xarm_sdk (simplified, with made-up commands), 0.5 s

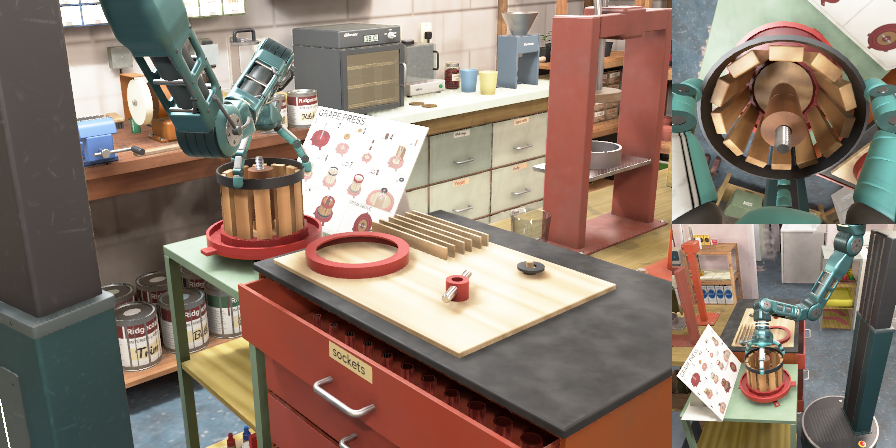R 512 209 98, 0 0 -100, -21 -98 0, 148, tips 0 -95 145, 82 48 145, -82 47 145. Base. Camera -541 -871 481, 73 61 -32, 63 -77 -4
arm.set_servo_cartesian([512.4, 209.4, 97.9, -179.9, 0.2, -12.3])
arm.set_gripper_position(850)
arm.move_thumb(0.0, -95.0, 145.2)
arm.move_index(82.4, 47.6, 145.1)
arm.move_middle(-81.6, 47.1, 145.5)
base.move(0.0, 0.0, 0.0)

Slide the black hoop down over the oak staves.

arm.set_servo_cartesian([511.8, 209.9, 87.9, -179.8, 0.1, -12.3])
arm.move_thumb(0.0, -72.1, 153.1)
arm.move_index(47.4, 29.6, 155.1)
arm.move_middle(-47.6, 31.1, 155.5)
